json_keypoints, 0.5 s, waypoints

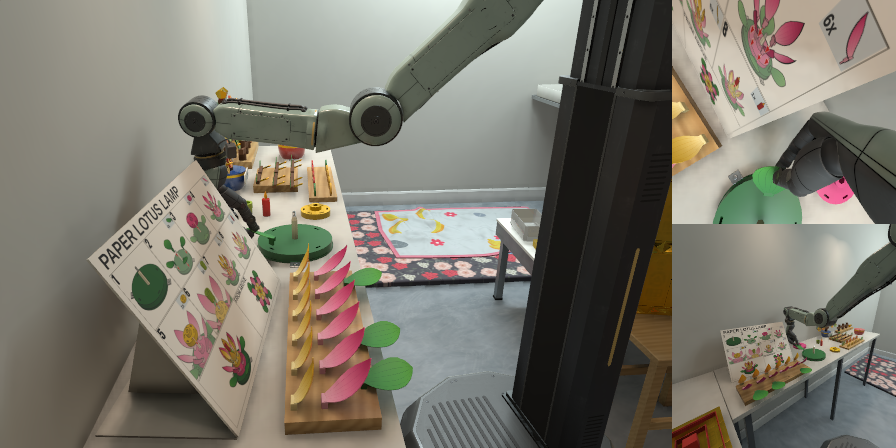R 619 -145 86, -68 -18 -71, 69 17 -70, 0, tips 19 46 149, 22 62 150, 8 53 80, -13 50 71. Base. Camera 624 878 517, -18 -91 -38, -98 19 0
{"arm": {"points": [700.7, -122.7, 171.4, 612.3, -146.6, 93.2, 626.1, -143.3, 79.1], "thumb": [19.3, 45.8, 148.9], "index": [22.5, 62.4, 150.4], "middle": [8.3, 52.6, 79.7], "ring": [-13.3, 50.2, 71.0]}, "base": [0.0, 0.0, 0.000]}

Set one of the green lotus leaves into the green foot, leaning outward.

{"arm": {"points": [700.3, -122.8, 169.7, 612.3, -146.7, 91.1, 626.5, -143.3, 76.8], "thumb": [21.3, 52.8, 146.9], "index": [22.5, 58.4, 149.4], "middle": [8.3, 52.7, 79.6], "ring": [-13.3, 50.3, 70.9]}}
